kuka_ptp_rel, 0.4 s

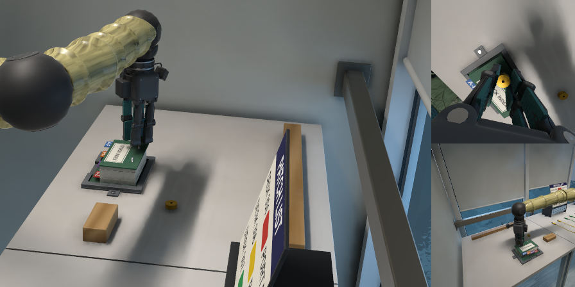R joints 111 41 82 123 -74 -87 -134, 577 -69 86, 0 -1 -100, 57 -82 1, 22. Torso joints 447. Base. Camera 699 -1526 698, 3 92 -39, 100 -1 6

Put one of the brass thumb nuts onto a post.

PTP_REL {A1 -0.30, A2 -0.27, A3 -0.41, A4 -0.19, A5 -0.48, A6 0.43, A7 0.00}
GRIP(16.8)
